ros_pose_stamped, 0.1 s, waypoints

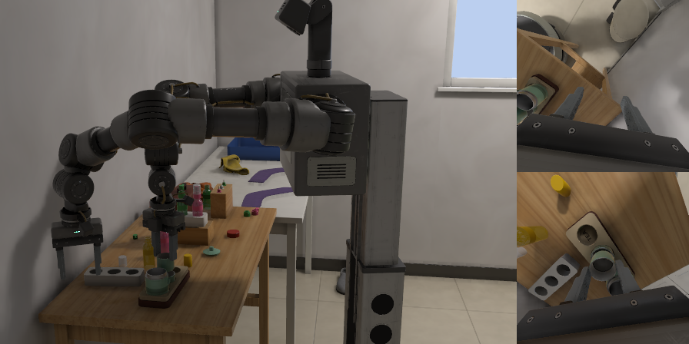R 463 16 105, 0 0 -100, -81 58 0, 46. L 641 221 151, 0 0 -100, 97 25 0, 68. Camera 309 1539 733, -6 -96 -26, -100 7 0
right_pose: {position: {x: 0.4632, y: 0.0157, z: 0.1049}, orientation: {x: -0.456, y: 0.890, z: 0.000, w: 0.002}}
right_gripper: {position: 0.0456}
left_pose: {position: {x: 0.6408, y: 0.2206, z: 0.1515}, orientation: {x: 0.612, y: 0.791, z: 0.001, w: 0.001}}
left_gripper: {position: 0.0675}

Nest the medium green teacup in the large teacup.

right_pose: {position: {x: 0.4643, y: 0.0152, z: 0.0922}, orientation: {x: -0.456, y: 0.890, z: 0.000, w: 0.002}}
right_gripper: {position: 0.0357}
left_pose: {position: {x: 0.6407, y: 0.2204, z: 0.1515}, orientation: {x: 0.612, y: 0.791, z: 0.002, w: -0.002}}
